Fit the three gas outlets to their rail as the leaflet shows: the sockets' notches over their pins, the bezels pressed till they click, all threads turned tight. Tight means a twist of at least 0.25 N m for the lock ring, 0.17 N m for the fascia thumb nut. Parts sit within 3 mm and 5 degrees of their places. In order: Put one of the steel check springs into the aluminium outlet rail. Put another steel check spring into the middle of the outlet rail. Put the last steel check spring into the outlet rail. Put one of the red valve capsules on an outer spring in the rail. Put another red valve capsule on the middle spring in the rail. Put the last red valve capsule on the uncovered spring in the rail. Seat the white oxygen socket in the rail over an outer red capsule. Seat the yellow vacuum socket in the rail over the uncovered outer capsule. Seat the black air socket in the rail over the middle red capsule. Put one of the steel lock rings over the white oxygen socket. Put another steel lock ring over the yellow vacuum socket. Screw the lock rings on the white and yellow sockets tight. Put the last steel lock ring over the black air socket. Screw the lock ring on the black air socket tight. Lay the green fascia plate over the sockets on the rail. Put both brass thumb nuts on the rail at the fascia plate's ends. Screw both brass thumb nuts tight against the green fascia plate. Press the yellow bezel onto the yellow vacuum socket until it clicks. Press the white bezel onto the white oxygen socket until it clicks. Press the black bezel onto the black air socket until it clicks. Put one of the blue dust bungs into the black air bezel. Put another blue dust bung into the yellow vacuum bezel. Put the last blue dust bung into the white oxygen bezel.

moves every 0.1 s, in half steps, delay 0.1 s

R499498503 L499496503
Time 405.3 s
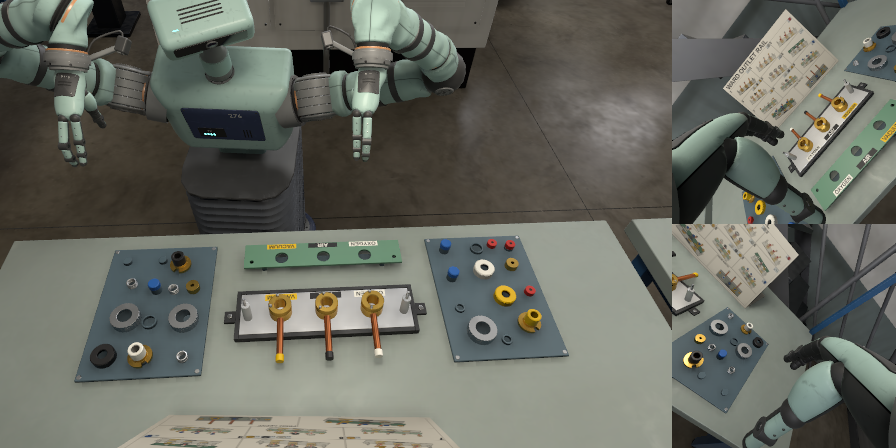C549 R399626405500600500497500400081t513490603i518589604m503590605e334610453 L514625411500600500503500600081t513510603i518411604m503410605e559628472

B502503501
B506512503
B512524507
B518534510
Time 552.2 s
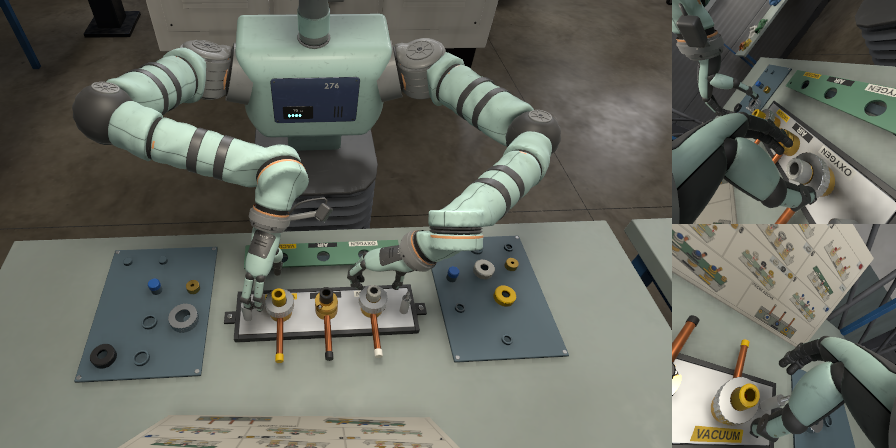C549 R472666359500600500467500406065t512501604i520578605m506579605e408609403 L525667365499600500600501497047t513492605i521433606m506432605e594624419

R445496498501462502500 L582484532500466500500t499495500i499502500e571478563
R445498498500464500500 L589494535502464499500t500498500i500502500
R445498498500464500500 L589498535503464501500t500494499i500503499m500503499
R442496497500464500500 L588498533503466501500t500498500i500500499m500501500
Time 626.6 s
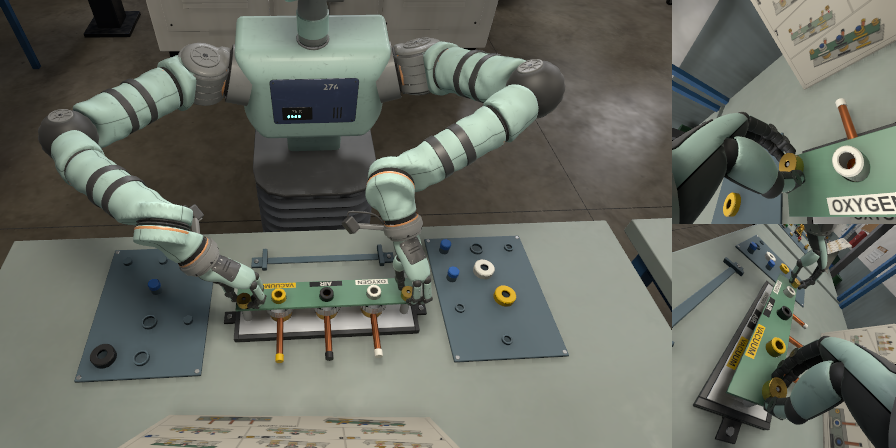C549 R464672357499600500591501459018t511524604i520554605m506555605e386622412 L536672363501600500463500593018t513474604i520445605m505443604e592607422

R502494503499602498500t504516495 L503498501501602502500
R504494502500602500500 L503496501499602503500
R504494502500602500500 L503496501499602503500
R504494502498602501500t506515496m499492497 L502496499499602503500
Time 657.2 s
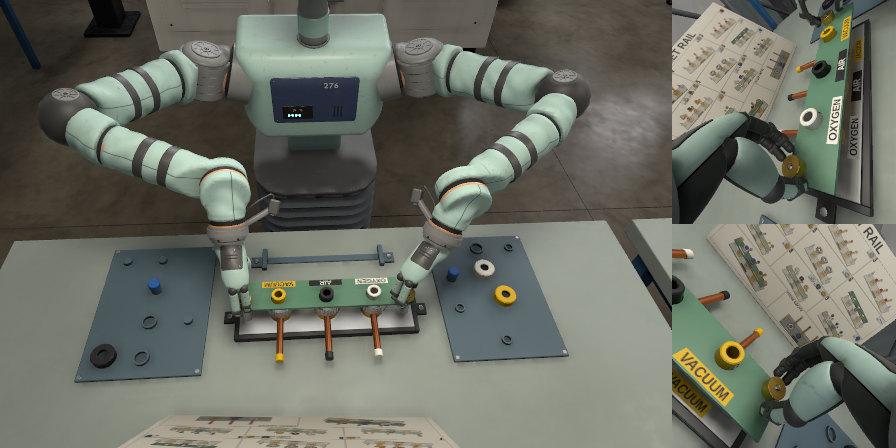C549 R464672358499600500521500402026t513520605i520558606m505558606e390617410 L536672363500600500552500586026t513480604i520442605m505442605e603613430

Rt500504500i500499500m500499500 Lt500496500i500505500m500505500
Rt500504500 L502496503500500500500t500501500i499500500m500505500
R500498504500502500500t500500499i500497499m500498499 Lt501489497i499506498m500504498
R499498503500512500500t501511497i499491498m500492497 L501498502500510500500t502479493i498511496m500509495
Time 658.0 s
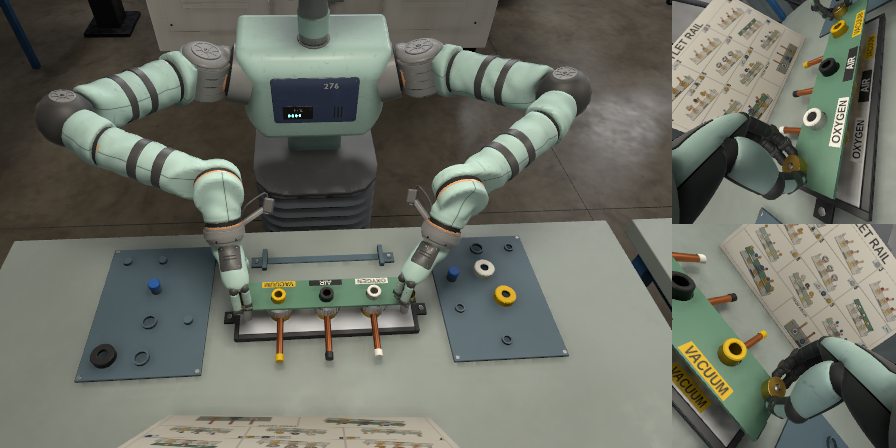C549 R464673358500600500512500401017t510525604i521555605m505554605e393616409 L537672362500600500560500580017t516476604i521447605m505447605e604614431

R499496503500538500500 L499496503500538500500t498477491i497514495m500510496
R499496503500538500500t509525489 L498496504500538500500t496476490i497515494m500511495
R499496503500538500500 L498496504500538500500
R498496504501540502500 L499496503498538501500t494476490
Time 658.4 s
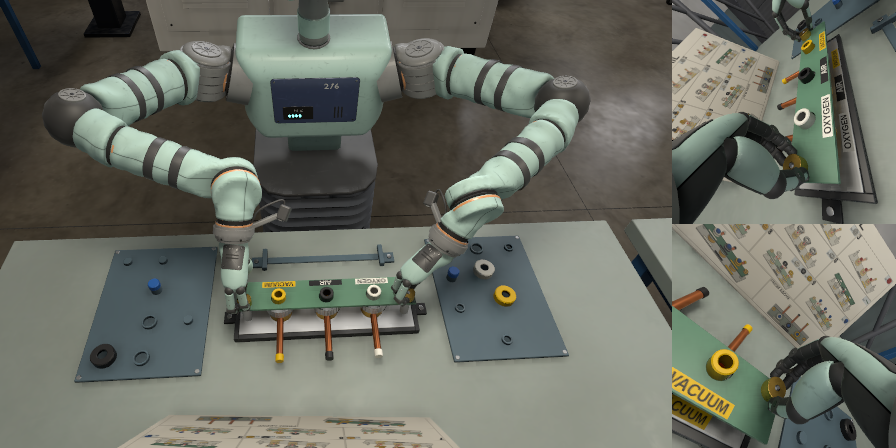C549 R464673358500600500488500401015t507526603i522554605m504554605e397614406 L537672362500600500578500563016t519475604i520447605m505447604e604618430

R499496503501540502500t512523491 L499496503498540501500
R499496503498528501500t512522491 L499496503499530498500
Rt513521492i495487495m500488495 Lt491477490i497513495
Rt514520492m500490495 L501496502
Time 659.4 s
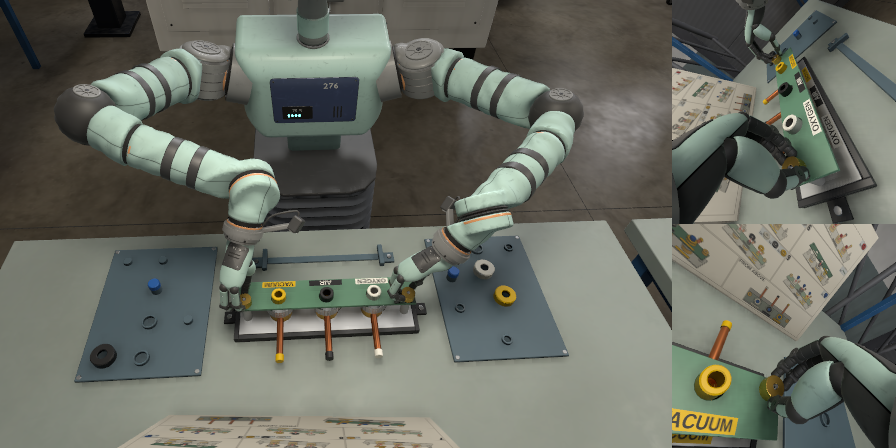C549 R464673358500600500462500408014t509527603i521555605m504552604e404611404 L536672363500600500592501539017t521476604i520448605m505446605e603622428

Rt514521492i497485495m500492497 Lt499502500i500498500m500498500
Lt499503500i500497500m500497500
Lt495507500i500492500m500494500
Rt515521491 Lt493506500
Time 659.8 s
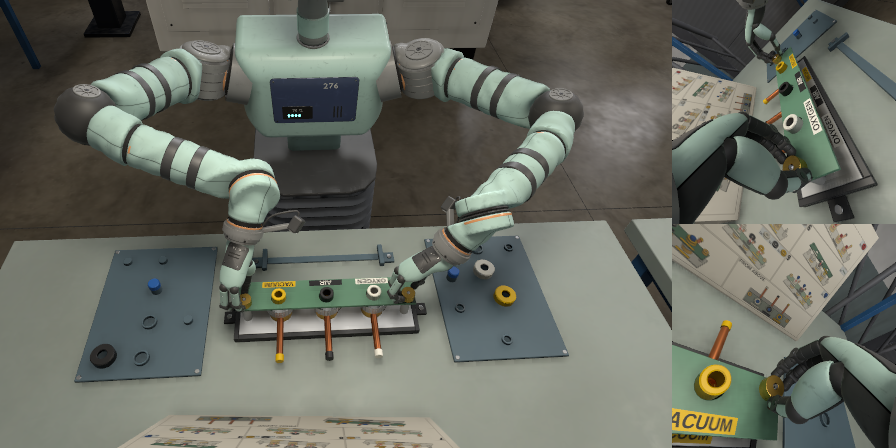C549 R464673358500600500462500408014t509527603i521555605m504552605e404611404 L537672362500600500592500540024t520479604i520444605m505443605e603622428

Lt494504500
hold
Lt498500500
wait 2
Rt514520492i496484494m500493497
hold
L501498502
hold
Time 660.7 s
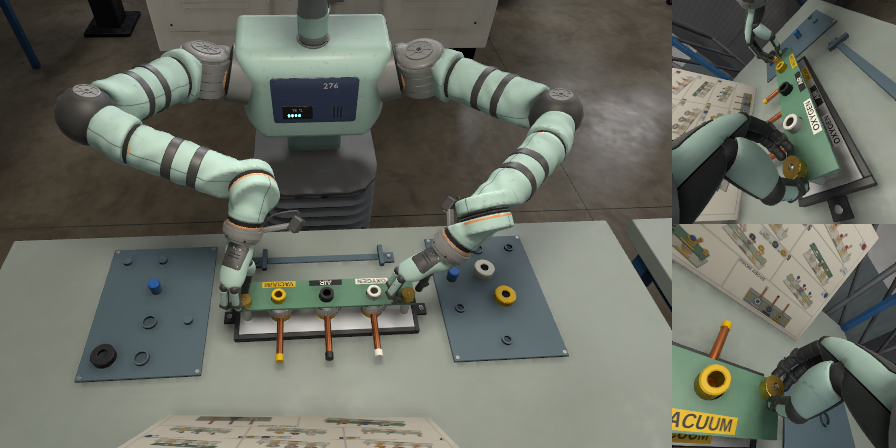C549 R464673358500600500462500408015t509526603i520555605m504552605e404611404 L537672362500600500592500540032t513483604i520438605m505439605e603622428

Rt515521491 L501498502
L501498502
hold
R503496501
hold
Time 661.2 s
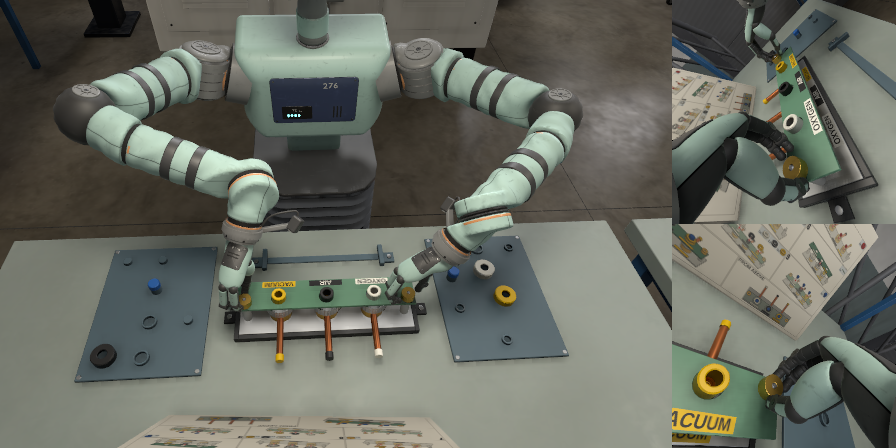C549 R463673358500600500462500408014t511526604i519556605m504550604e404611404 L536672362500600500592500539032t513483604i520438605m505439605e603622428

R504496502t513522491m500497499
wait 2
R507496500t507512496i499490497m500499500
R507496500500498500500t501501500i500499500m500500499
R507496500t500499500i500501500m500501500
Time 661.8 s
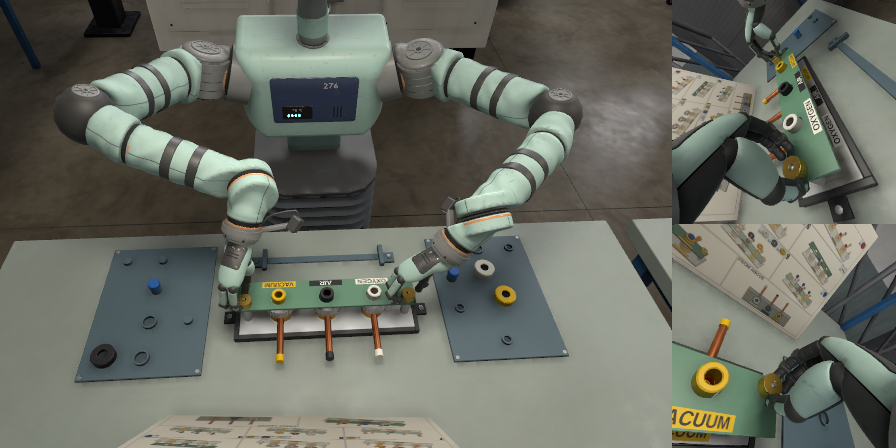C549 R463673358500600500462500408013t512527604i519556606m504548603e404611404 L536672362500600500592500540032t513483604i520438605m505439605e603622428

R507496500500496500500t501498500i500501500m500502500
R505496501500480500500t501498500i500502500m500502500
R505496501500458500500t501498500i500502500m500503500
R505496501502434499500t501494500i500505500m501510501 L501498502
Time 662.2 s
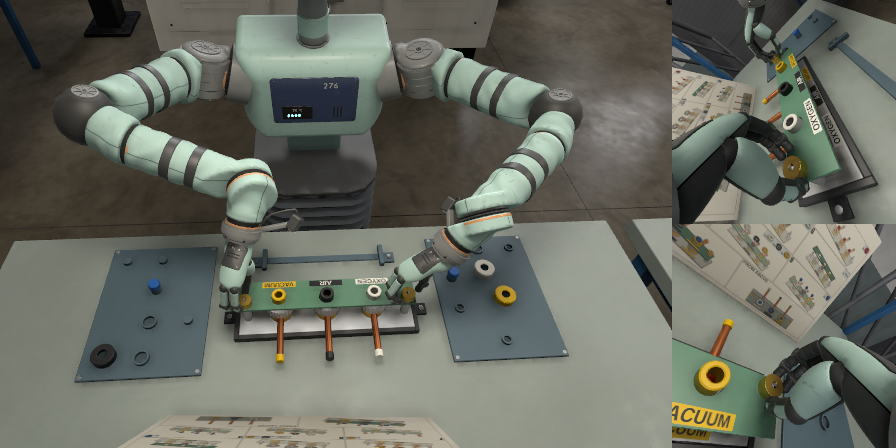C549 R463673358499600500468500405017t511524604i519559606m504550603e402612404 L536672362500600500592500539032t513483604i520438605m505439605e603622428

R504496502502418499500t501502501i501499500m502504502
R501496502499426498500t501504500m502503501
R499496503497446499500t501505501i501498500m501501501
R499498503499472498500i500498499m500499500
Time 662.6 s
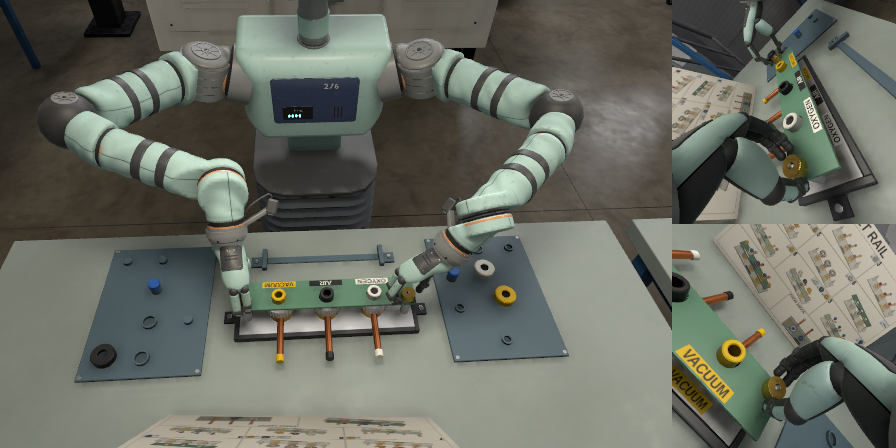C549 R464672358499600500525501403022t512524604i520559606m505558605e390619410 L537673362500600500592500540032t513483604i520438605m505439605e603622428

R499498503501494497500t501507498i499495498m500495498
Rt501512496i499492498m500492497
R501498502500504500500t501513495m500491497
R499496503500516500500t501515495i499492499m500491497
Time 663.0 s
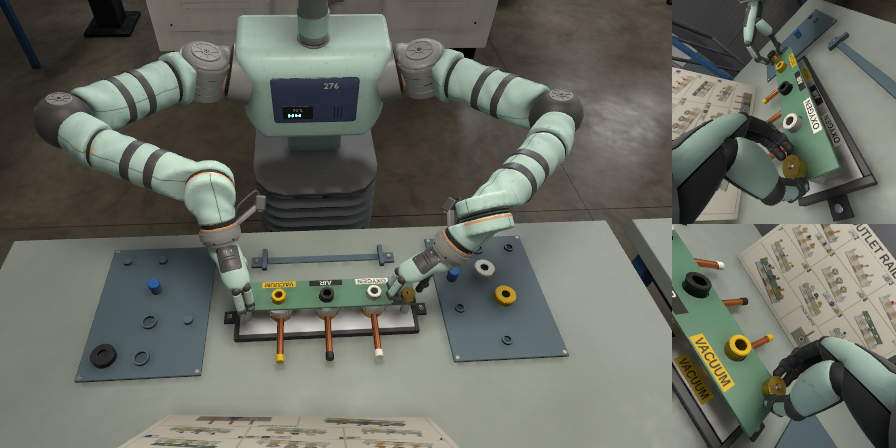C549 R464673358500600500531500405019t513526604i520558605m505557605e389619411 L537673362500600500592500540032t513483604i520438605m505439605e603622428

R499496503500530500500t502518494i499491498m499491497
R499496503500536500500t502518493m499490496
R499496503500538500500t503521492i498490497m499489496
R498496501498538501500t505523490i498488496m500488495
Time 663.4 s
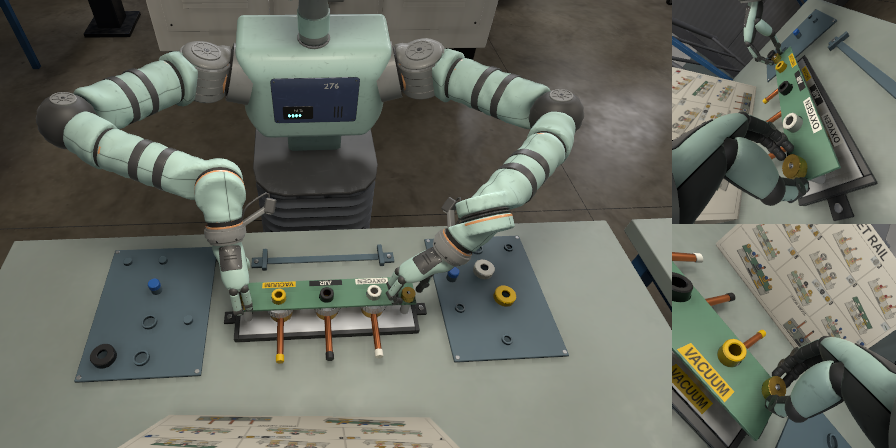C549 R464673358500600501513501401017t511526604i521557605m505556605e392618409 L537673362500600500592500540032t513483604i520438605m505439605e603622428

R498496501498538501500t507524490i498487496m500487495
R499496503501538502500t508525489
R498496501501538502500
R498496501500538500500t509524489m499487494
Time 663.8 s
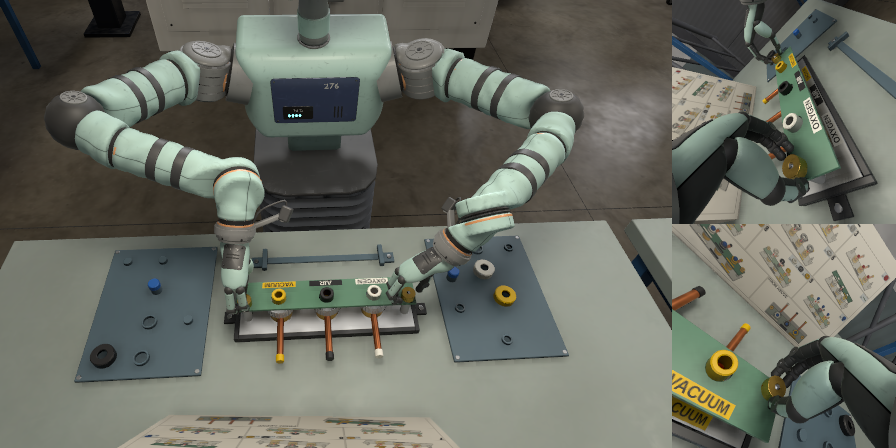C549 R464673358500600501481501402016t508527603i522555605m506556605e400614405 L537673362500600500592500540032t513483604i520438605m505439605e603622428

R497496502500536500500
R497496502500524500500t512524489i496489496
hold
hold
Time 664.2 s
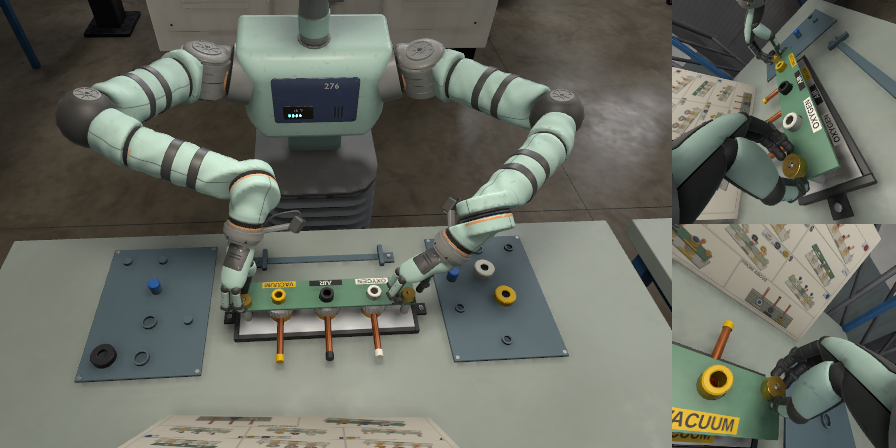C549 R464673358500600500461500408014t507528603i522555605m505554604e404612404 L537673362500600500592500540032t513483604i520438605m505439605e603622428

Rt513524490i497487496m500490496
Rt510518493i497490497m500493497 Lt499499500i500501500
R501496502500498500500t503506498i499497499m500498499 Lt500496500m500501500
Rt499500500i500501500m500501500 L501498502500498500500t499499500
R501496502500498500500t500499500i500501500m500502500 Lt500496500i500502500m500502500
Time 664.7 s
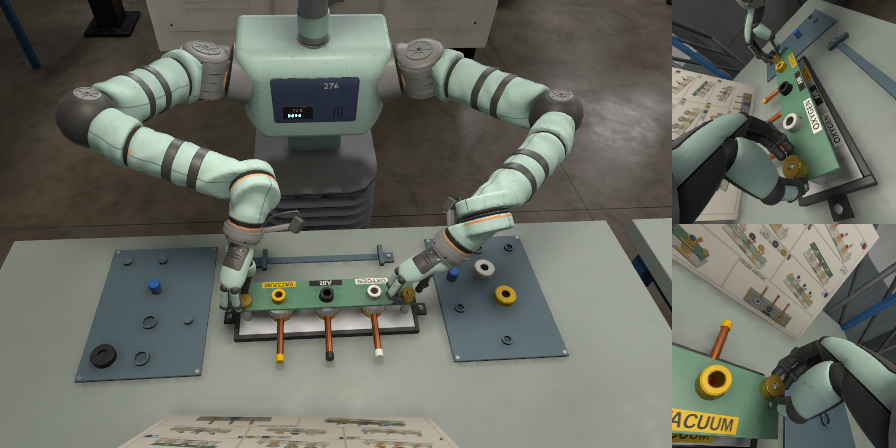C549 R464673358500600500462500408015t508527603i521557605m505554604e404612404 L537673362500600500592500540030t513481604i520439605m505439605e603622428

R501496502500498500500t500498500i500502500m500502500 L499496503500496500500t500501501i500500501m500500501
R501496502500490500500t501498500i500502500m500503500 L499496503500478500500
R498496501500478500500t502494500i500505500m500505500 L499496503500456500500m500499500
R498496501500466500500t505493501i500503500m500506501 L499496503500432500500t500501500
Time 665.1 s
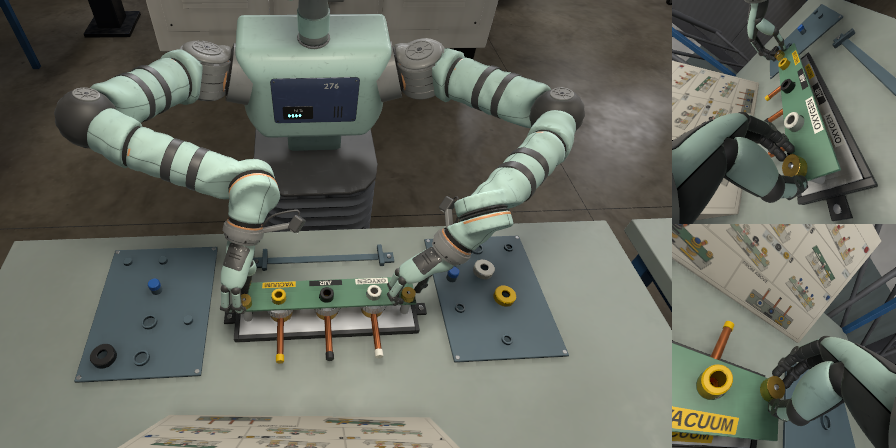C549 R464672358500600500465500406020t507524603i521558605m505556604e403612404 L537673362500600500588500547029t513481605i520439606m505440605e604621428

R498498501500456500500t505494501i499501500m500504501 L498496504500416500500t500496500i500505500m500503500
R498498501500452500500t504497501m500501501e464520515 L497494502498424501500t500494499i500507499m500505500
R498498501499450498500 L497496502498444501500t500494500i500507499
R500498500499450498500 L498498501500470500500t500495500i500507500m500505500
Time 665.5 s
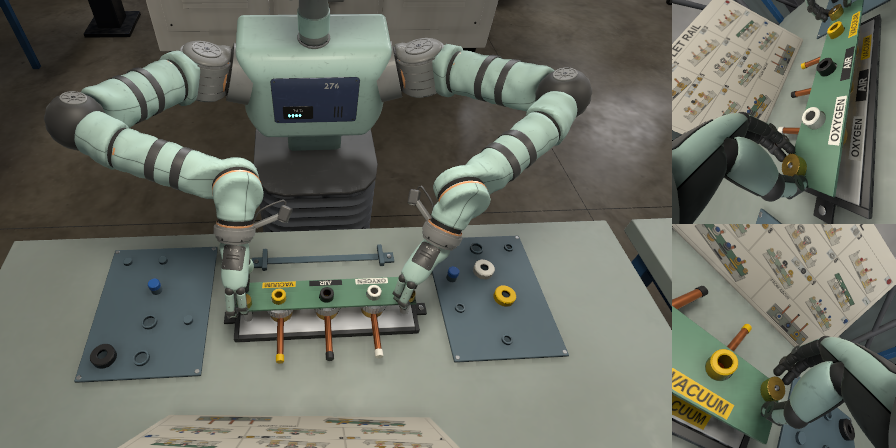C549 R464672357499600500500500400030t512518604i520561605m505561605e394617408 L537673362500600500547500588023t513479605i520444605m505443605e603612430

R500496500500452500500t501504500i500498500m501498500 L500496500499492498500t500501500i500503500m500505500
R500496500500462500500t501506500i500496500m501495500 Li500499500m500505500
R500498500502474499500i500496500 L499498503500504500500t501496499i500503499m500501499
R501498502502488499500t500505500i500496500m500495500 L500498504500514500500t502482495i499509497m500505497
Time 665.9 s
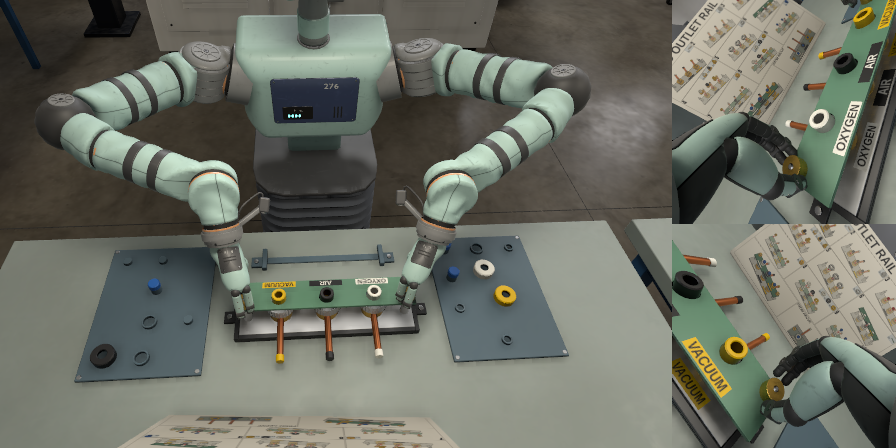C549 R464672357499600500532500405024t513521605i520558605m506558605e389620410 L537673362500600499540501591021t512480605i520446606m505446606e602612430

Rt500499500i500496500m500495500 L502498503500526500500t503472491i498514496m499510495
Ri500496500m500495500 L501496502500532500500t503473490m499511495
R499498503500504500500i500495500m500499500 L498496501500534500500i497514495
R499498503500514500500t501509498i499498499m499497498 L498496501500534500500t501472489i497516494m500512495
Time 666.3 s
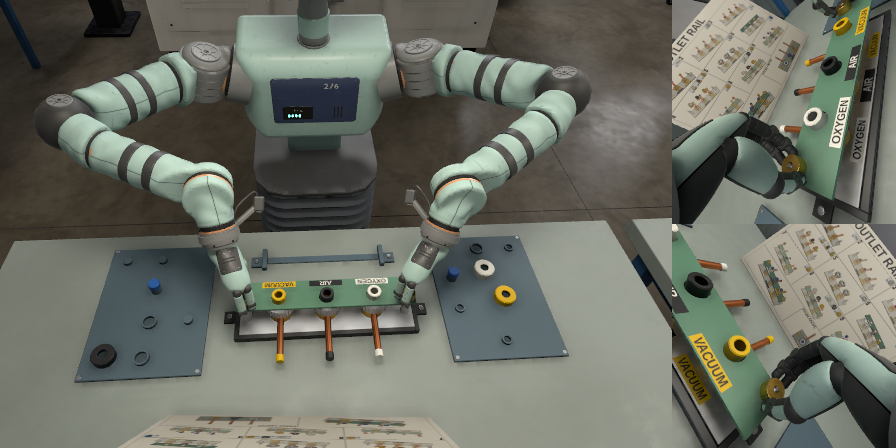C549 R464672357499600500534501406021t513520605i520555605m506554606e389620410 L537673362500600500557500582017t515476604i521447606m504447605e604614430

R499498503500526500500t502522493i498492497m499491495 L498496501500532500500t500469486i497518493m500513494
R499496503500532500500t504533486i497486494m499485492 L499496503500532500500t499467484i496519492m500514493
R499496503498534501500t504529488i498487495m499487494 L498496504500534500500
R499496503498534501500t506530488i498486495m499486494 L498496504500534500500t496468484
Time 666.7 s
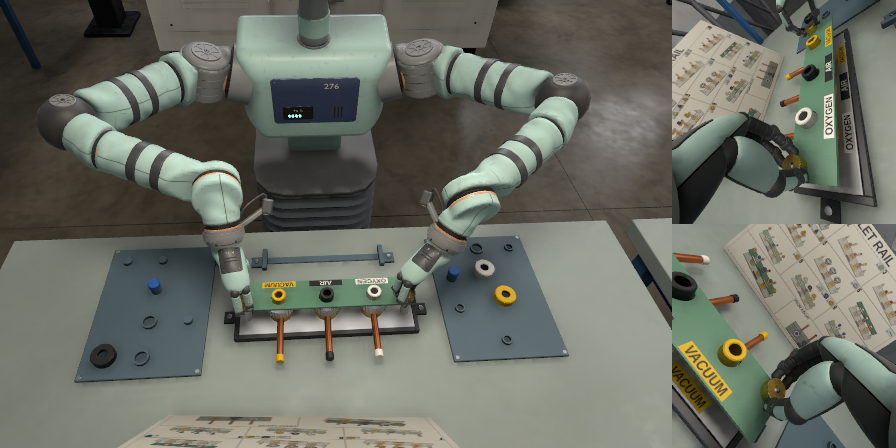C549 R465673357500600501519501402017t511523604i520554605m505553605e391619409 L537673362500600500573500568015t518475604i522448606m503448605e604617430

R498496501500532500500t507532486i498485495m499484493 L498496501501534502500t495468485i498521492
R498496501500532500500t509532486 L498496501500534500500
R498496501500534500500t510532485i497486494 L498496501500530500500t493469485i499521491e490514487
R498496501500534500500i496486494 L498496501500520500500
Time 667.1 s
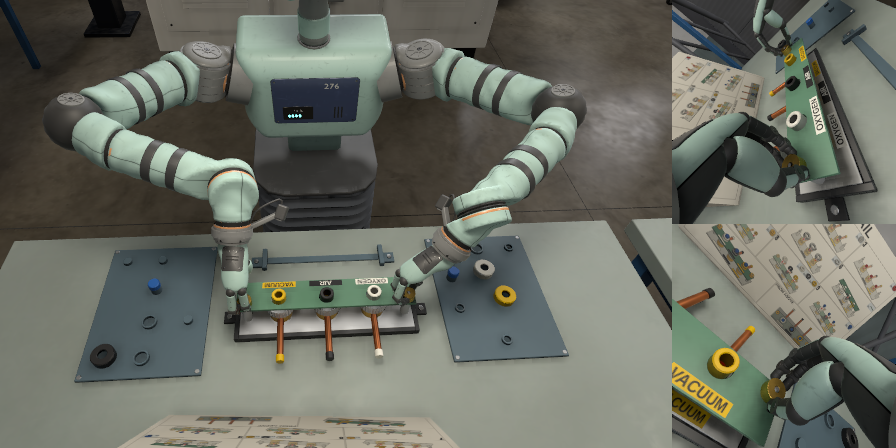C549 R464673357500600500491500400015t507525604i521552605m504552605e397616406 L537673362499600500590501545013t520474604i521448606m502449604e603621428

R498496501500532500500 Lt490469485i495518492m502513493
R498496501500532500500t514531485 Lt489470485i494515494m503514493
R498496501500532500500
R498496501501520502500 L500496500
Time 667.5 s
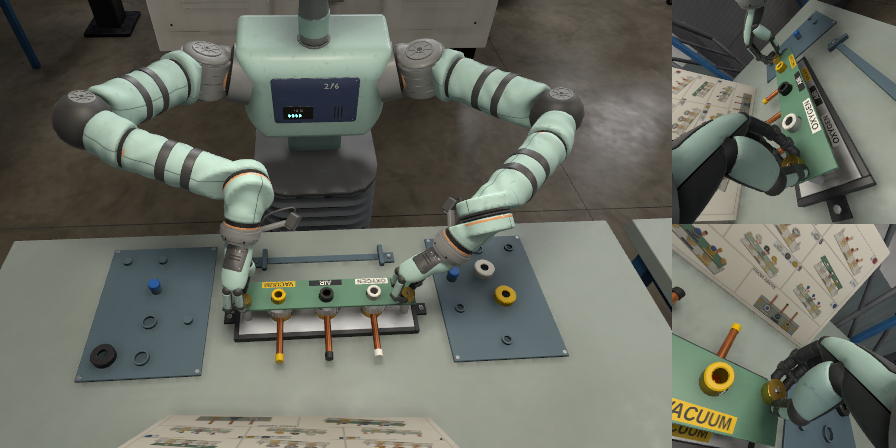C549 R464673357500600500467500406014t505525603i520552604m504552605e403613404 L536673363499600500592501539013t520473604i522450605m504447605e603622428

Rt516531485i498485494 Lt489470484i496515493
R502496499500502500500 Lm498515493
hold
R504496500
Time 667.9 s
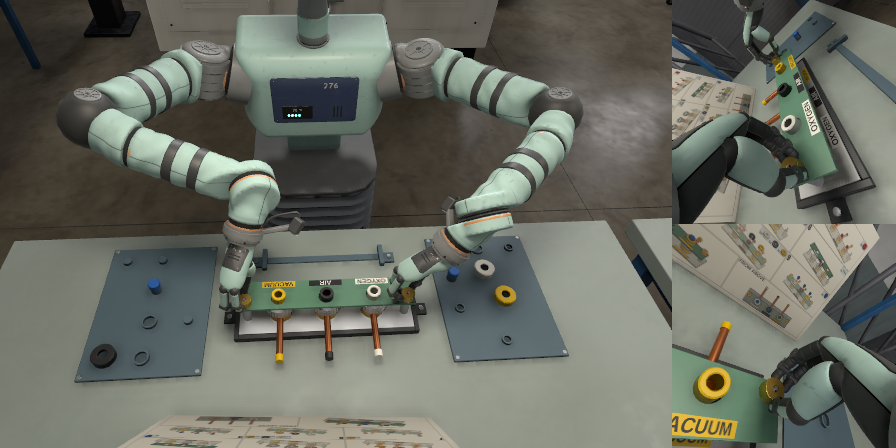C549 R464672357500600500461500408013t507526603i521553605m504550604e404612403 L536673363499600500592501539013t518474604i520451605m507446605e603622427

Rt515531485i496483493m501488494 Lt489469484i497513494
R504496500500506500500 L503498498500506500500
R504496500500514500500 L503498498500514500500
R507496500500516500500 L504496495497516499500
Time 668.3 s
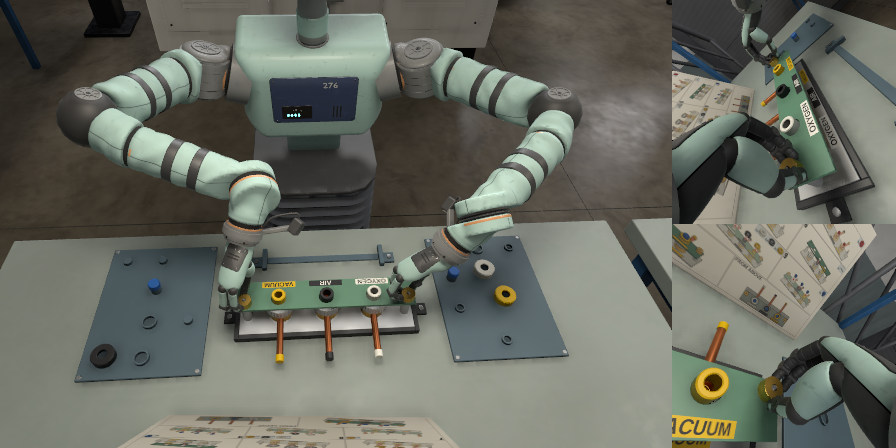C549 R463672357500600500458500409014t508526603i519554605m506550605e405612403 L536672363499600501593501536012t516474604i520453604m506446605e603622427

R507498500502514499500 L505498492497514499500t491470485i498508497m498516492
R507498500502510499500 L505500492500510500500
Rt515530485m498487492
Lt490471485i499507497m499517491
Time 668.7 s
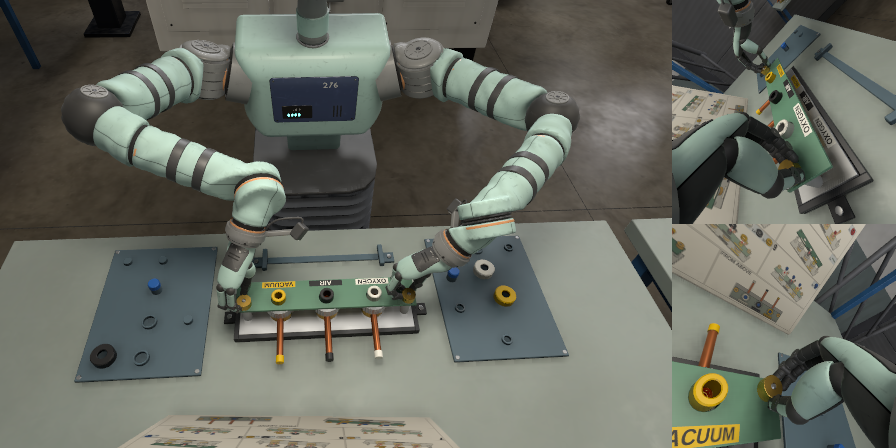C549 R463672357500600500450500414013t508527603i519555605m506551605e407611403 L536672363499600500596501528010t515473604i519455603m505446605e602624426

hold
Rt515528486i498479492m499490495
Ri499476490m500500501 Li499504498m501519490
Rt512523488i499477491m500500501 L503502493t492473486i500501500m501521489
